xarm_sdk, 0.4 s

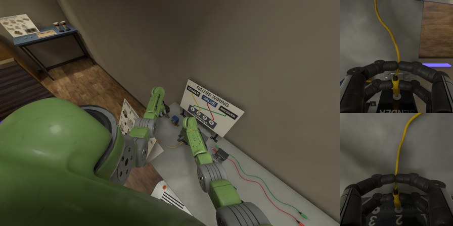R 469 113 31, -1 0 -100, 31 95 0, 0, tips 19 -8 131, 18 5 131, -18 11 129, -18 -11 129. L 555 399 80, -2 0 -100, 31 95 -1, 0, tips 18 9 131, 18 -4 130, -18 -11 129, -18 11 129. Base. Camera 97 40 874, 52 30 -80, 50 -87 0
right.set_servo_cartesian([469.5, 113.0, 31.3, -179.9, -0.4, 162.0])
right.set_gripper_position(0)
right.move_thumb(18.5, -7.7, 131.1)
right.move_index(18.4, 5.4, 131.4)
right.move_middle(-18.4, 10.8, 129.3)
right.move_ring(-18.4, -11.2, 129.4)
left.set_servo_cartesian([555.4, 398.6, 79.8, -179.6, -1.1, 162.1])
left.set_gripper_position(0)
left.move_thumb(18.2, 9.0, 130.7)
left.move_index(18.4, -4.5, 130.0)
left.move_middle(-18.4, -11.5, 129.3)
left.move_ring(-18.4, 10.6, 128.8)
base.move(0.0, 0.0, 0.0)

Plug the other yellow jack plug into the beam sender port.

right.set_servo_cartesian([475.7, 111.1, 31.4, -179.9, -0.4, 162.1])
right.set_gripper_position(3)
right.move_thumb(18.5, 8.2, 118.2)
right.move_index(18.4, -19.4, 111.5)
right.move_middle(-18.4, -10.7, 114.9)
right.move_ring(-18.4, 10.4, 114.7)
left.set_servo_cartesian([561.6, 396.7, 80.9, -179.6, -1.1, 162.1])
left.move_thumb(18.3, -6.6, 118.9)
left.move_index(18.4, 17.2, 113.2)
left.move_middle(-18.4, 10.2, 114.5)
left.move_ring(-18.4, -9.9, 115.0)
base.move(0.2, 0.2, 0.0)
